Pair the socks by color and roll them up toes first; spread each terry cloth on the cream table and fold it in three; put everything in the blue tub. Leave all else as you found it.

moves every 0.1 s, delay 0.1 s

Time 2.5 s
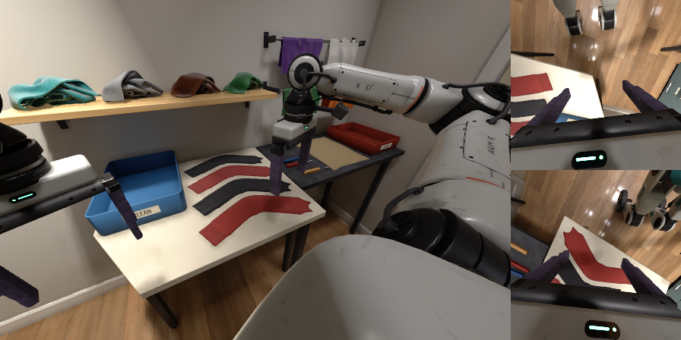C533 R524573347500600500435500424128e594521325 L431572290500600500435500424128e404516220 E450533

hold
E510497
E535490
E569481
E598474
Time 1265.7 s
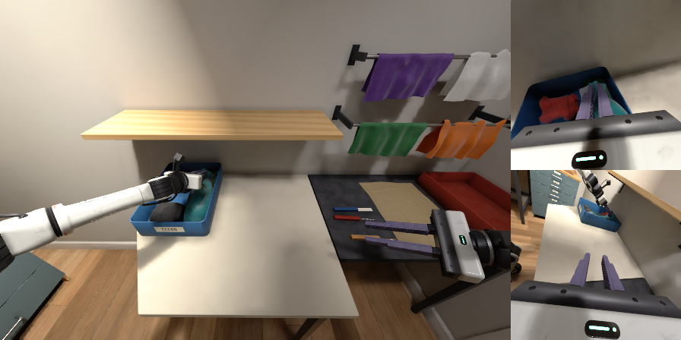C538 R572600313420542544533469589029e637538218 L444617397516548586598500481010e391563280 E500538

L498510511500500500500
L498508512
L499506510499499500500
L498504507
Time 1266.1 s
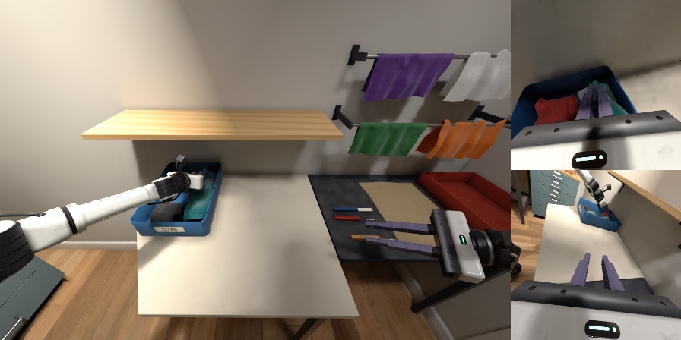C538 R572600313420542544533469589029e637538218 L443621402516548586598500482010e395565282 E500538

L499501504500499500500
hold
hold
hold
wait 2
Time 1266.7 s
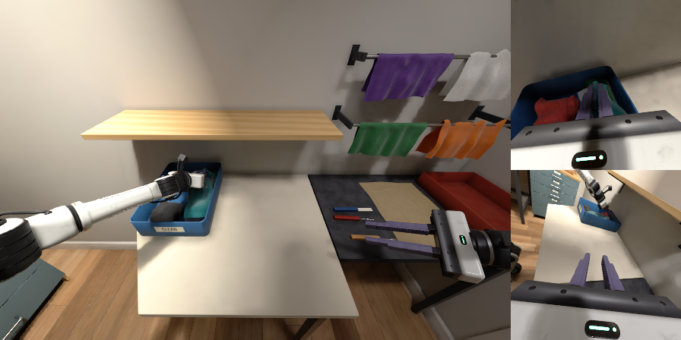C538 R572600313420542544533469589029e637538218 L443621403515548586599500483010e397565283 E500538

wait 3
L500501501500501500540
L500501501500501500540
L500500500500500500540
L500500500500500500540
L500500500500500500540
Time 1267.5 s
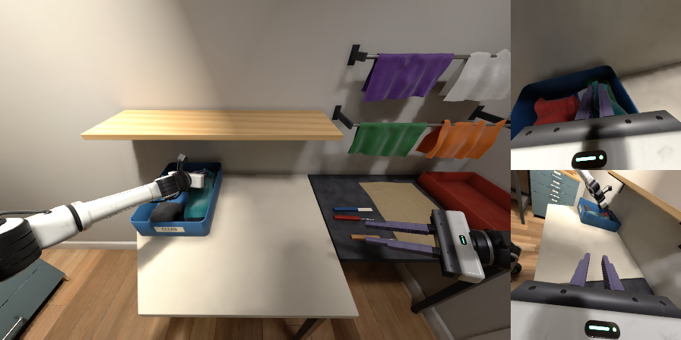C538 R572600313420542544533469589029e637538218 L443622403515549586599500483022e397565283 E500538

L500500500500500500529
hold
hold
hold
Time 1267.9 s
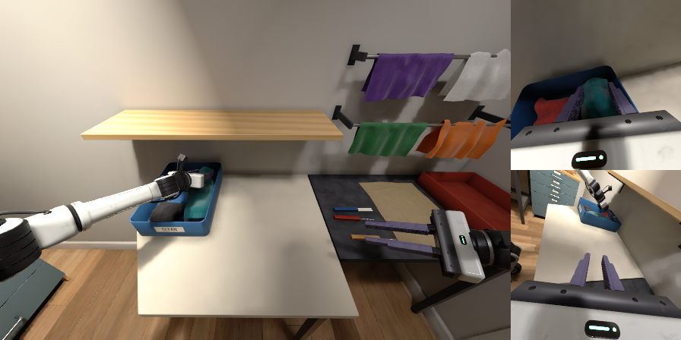C538 R572600313420542544533469589029e637538218 L443622403515549586599499483071e397565283 E500538

hold
hold
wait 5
L500498497501501501500
L500496493
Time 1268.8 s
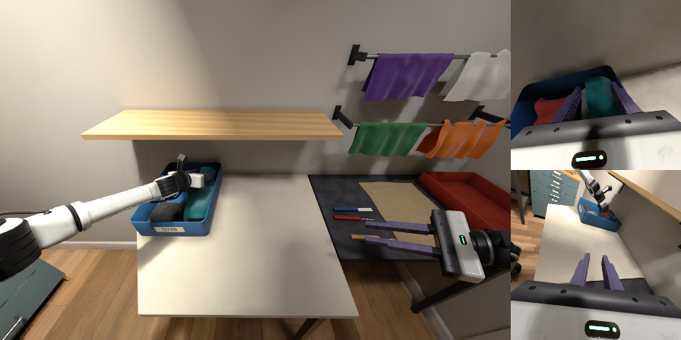C538 R572600313420542544533469589029e637538217 L443621403515548586599500483072e397565283 E500538

L500493490501501500500
L500491488
L500489487
L500488488
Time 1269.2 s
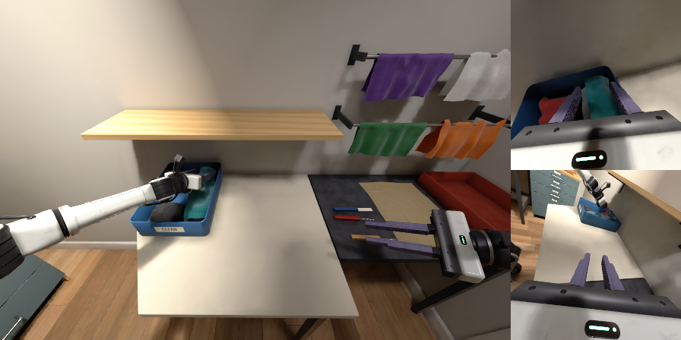C538 R572600313420542544533469589029e637538218 L443618399516547587598500482072e393565280 E500538

L500487489
L499487489
L500486489499500500500
L500486490
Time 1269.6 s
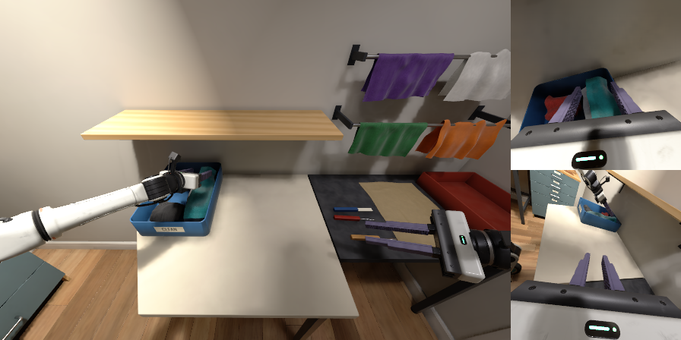C538 R572600313420542544533469589029e637538218 L442612393516548587598500482072e388562277 E500538

L499487490499499500500
L499487490
L500486489499499500500
L499487489e493490496
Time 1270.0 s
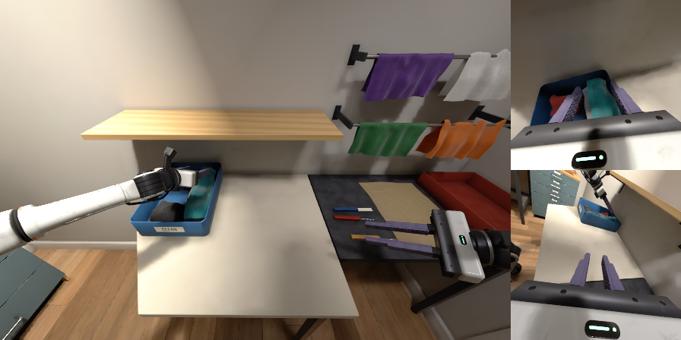C538 R572600313420542544533469589029e637538218 L442606389515549586599500483072e385559275 E500538

L499487489499499501500
L499488489
L499487489499499500500
L499487489
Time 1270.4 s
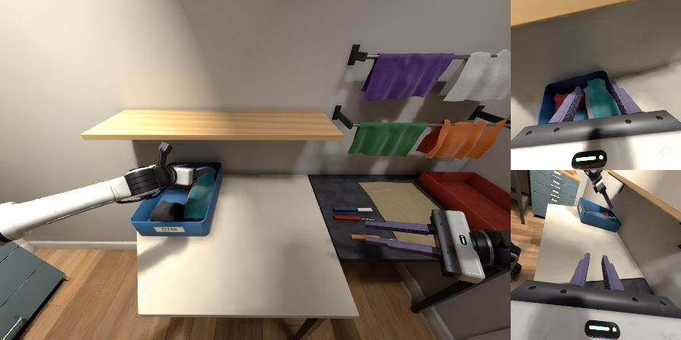C538 R572600313420542544533469589029e637538218 L442600384513550586599501484072e382555273 E500538

L500487489499499500500
L499488489
L499491491499499500500
L499494494
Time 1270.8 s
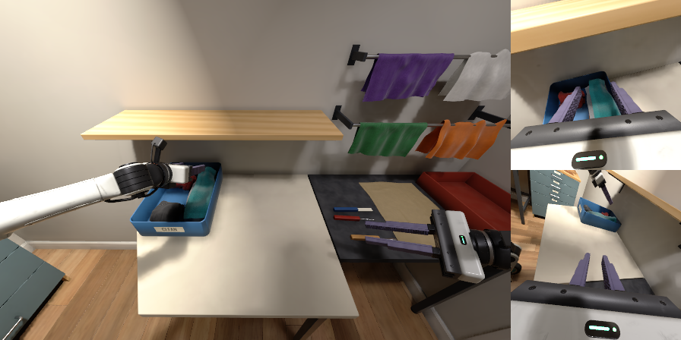C538 R572600313420542544533469589029e637538218 L441595379512551585599501486072e379553270 E500538

L500496497
hold
hold
hold
L501503503500500500460
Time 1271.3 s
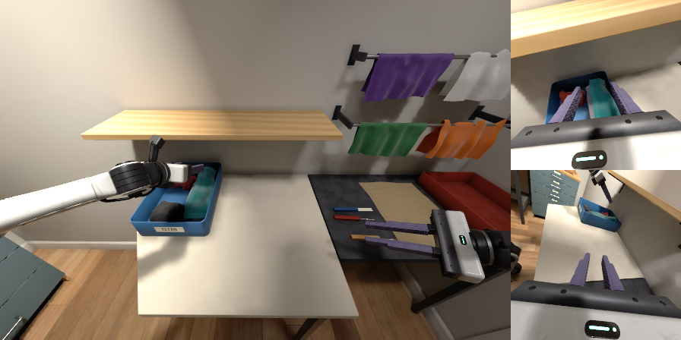C538 R572600313420542544533469589029e637538218 L441594377512551585599500486072e378552270 E500538

L501507506501501500460
L502512509501502500460
L502514511502502499460
L502514512502503499500
